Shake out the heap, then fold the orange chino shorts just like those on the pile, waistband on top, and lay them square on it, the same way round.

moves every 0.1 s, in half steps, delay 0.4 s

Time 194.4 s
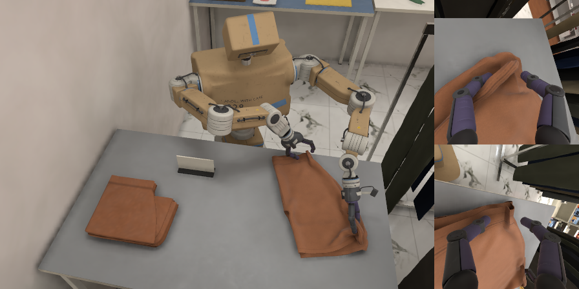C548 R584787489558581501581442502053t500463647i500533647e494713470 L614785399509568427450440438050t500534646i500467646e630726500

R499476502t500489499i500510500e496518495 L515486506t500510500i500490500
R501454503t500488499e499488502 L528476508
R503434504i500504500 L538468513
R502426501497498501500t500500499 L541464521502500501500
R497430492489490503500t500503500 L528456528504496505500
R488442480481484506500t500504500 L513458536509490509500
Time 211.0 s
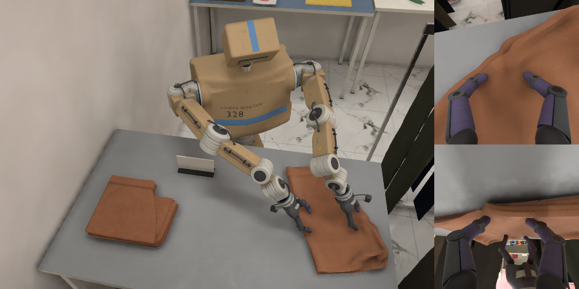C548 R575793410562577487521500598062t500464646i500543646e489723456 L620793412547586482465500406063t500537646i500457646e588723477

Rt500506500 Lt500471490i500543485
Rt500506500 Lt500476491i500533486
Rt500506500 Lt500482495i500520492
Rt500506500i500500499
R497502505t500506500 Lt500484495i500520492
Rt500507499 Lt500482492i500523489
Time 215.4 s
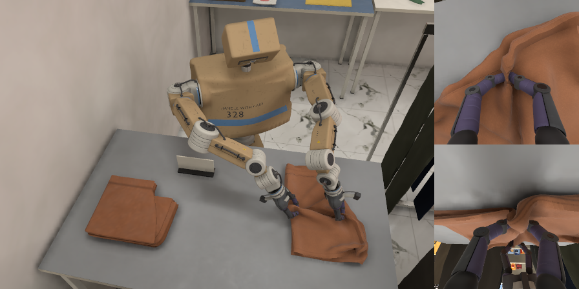C548 R563792418552584486526500597004t500506642i500528645e479714452 L606791415537592485464500407000t500509644i500492642e590717477

R456498524503506511500e482480500 L460498520505502512500e495490502
R456498524503504511500 L462498521503502511500
R458498525503504511500 L464498522504502509500
R462498521503504508500 L468498519503500508500
R468498517503502506500 L474498516503500508500e497496501
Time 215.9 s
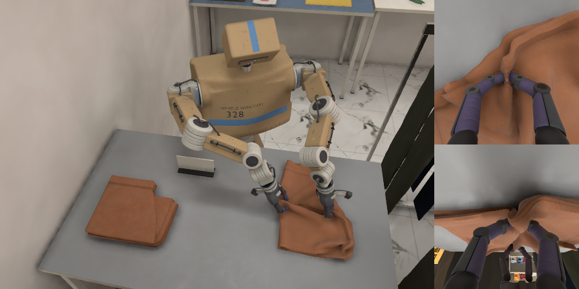C548 R553792423544589486530500595004t500506642i500527645e473710451 L596792419528595489463500407000t500509644i500492642e589713478

R477498513502500505500 L482498513e497494501
hold
hold
hold
hold
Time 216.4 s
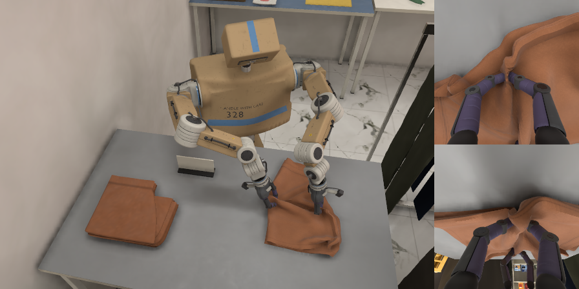C548 R544792428537592487534500594004t500506643i500527645e468705451 L587792422520598491462500408000t500509644i500492642e590710478

hold
L503500504
hold
hold
hold
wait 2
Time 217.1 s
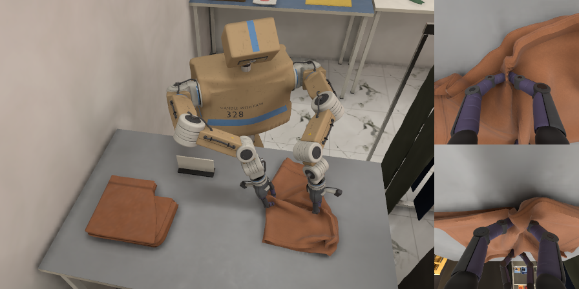C548 R542792429535593487534500594004t500506643i500527645e468705451 L586792423519598492462500408000t500509644i500492642e590709478

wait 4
Rt500510492i500471489 Lt500484492i500521489
Rt500485501i500489497 Lt500505500i500498500
Rt500465504i500507501 Lt500526502i500475504
Rt500461504i500514502 Lt500530502i500468504
Rt500467502i500519503 Lt500528501i500469503
Rt500481500i500511501 Lt500512500i500484501
Rt500489499i500504500 Li500494500
Rt500497500 Li500499500
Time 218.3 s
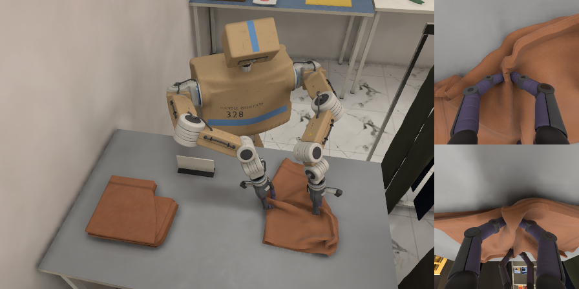C548 R542792429535593487534500594024t500485645i500526645e468705451 L587792423519598492462500408022t500522645i500483645e590709478

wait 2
Rt500504499i500494499
Rt500507499i500489498
Rt500508499i500488498
R501496503i500492500
Rt500504500
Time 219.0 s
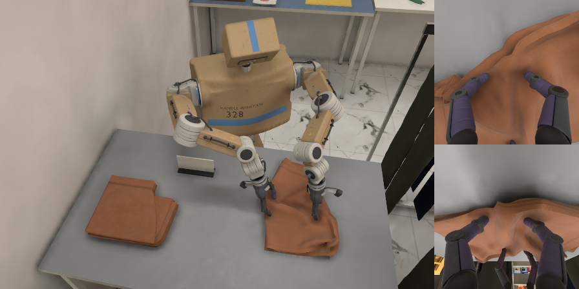C548 R542792429535593487534500594063t500459646i500539647e468705451 L587792423519598492462500408062t500540646i500461647e590709478

hold
Rt500502500
hold
R496490503 L502488505
R494478503 L502478505
R491462504t500499501i500504501 L502464505
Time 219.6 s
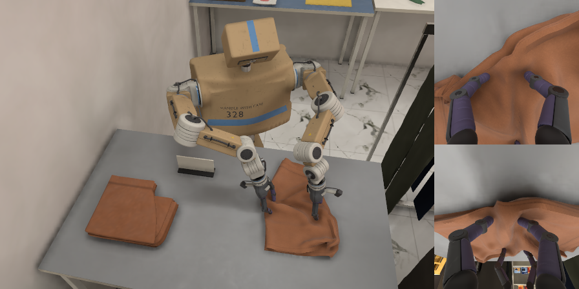C548 R542792429535593487534500594042t500469645i500527646e468705451 L587792423519598492462500408062t500540646i500461647e590709478

R487452507t500491501i500512501 L502454505
R488448505 L503448504501500503500e485470508
R491448504 L503448504502500505500
R497448505502498501500 L502450505503496511500
R502450505501496503500 L503452506508492520500e491488504
R503454506501494503500 L503454506509490525500e491488504
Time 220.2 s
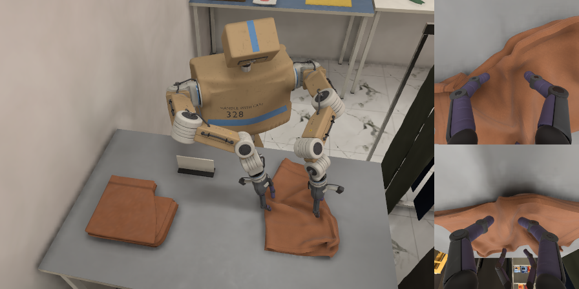C548 R541785429535593487534500594046t500468646i500531647e466701451 L587786423519598491461500408062t500540646i500461647e590705479

R505456507501492503500 L505456507509488527500e498490504
R506462510501492503500 L504462509508490524500e504496502
R509466509501494503500 L504466509508490524500
R509476509501496503500 L504474509508492520500
R508480506501496503500 L503482508505494516500e512498502
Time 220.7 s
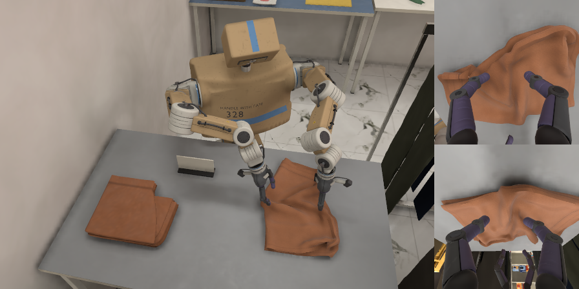C548 R540773430535593488531500595061t500461646i500539647e464693454 L587774423507600497466499406062t500540646i500461647e589699481

R506488505 L500490509504496509500e514494503
Le509498500
hold
hold
hold
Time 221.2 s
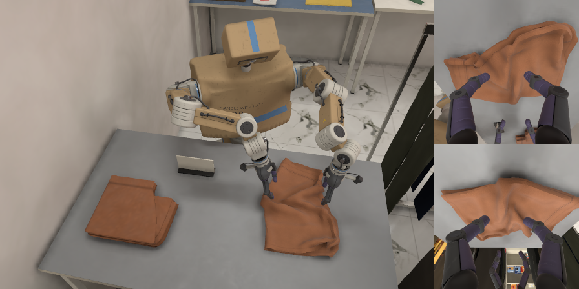C548 R542766432533594491526500596062t500461646i500539647e467689457 L588766424488599503473500404062t500540646i500461647e592697482

hold
B498501499
B491507494
B479516485
B467526476
B459532471
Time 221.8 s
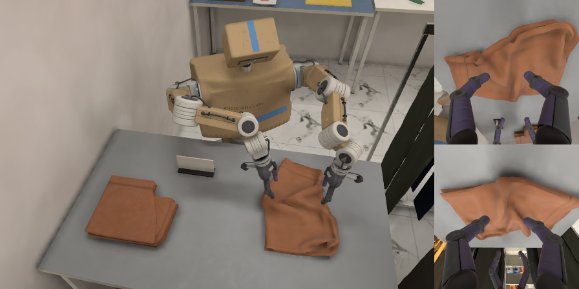C548 R542766432533594491526500597062t500461646i500539647e468689457 L588766424487599504474500403062t500540646i500461647e593696483

R502496505 B455535469
B458533471
B464528475
B477518484
B490509492
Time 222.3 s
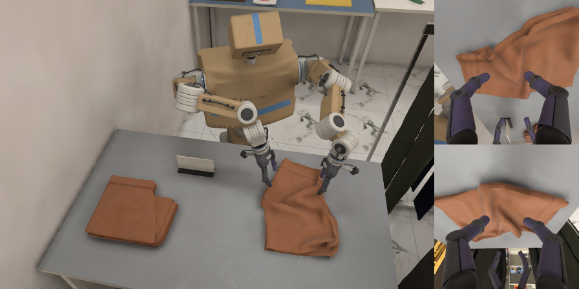C548 R543765447532594489533500595062t500461646i500539647e469689474 L587765437487599505467500405062t500540646i500461647e596695493

B496510494
B495522490
B492537482
L510494512 B489550476
B487556473
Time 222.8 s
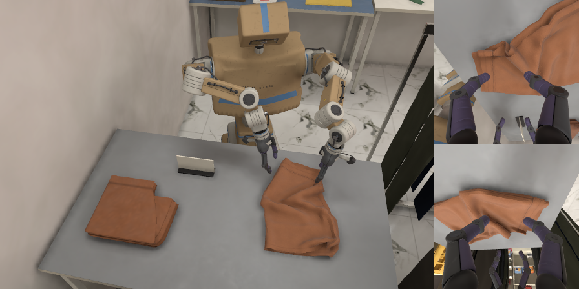C548 R544765460531594487539500592062t500461646i500539647e473689495 L588766447487599506461500408062t500540646i500461647e600696504

B487558472
B488556472
B489547477
B491535483
B495520491
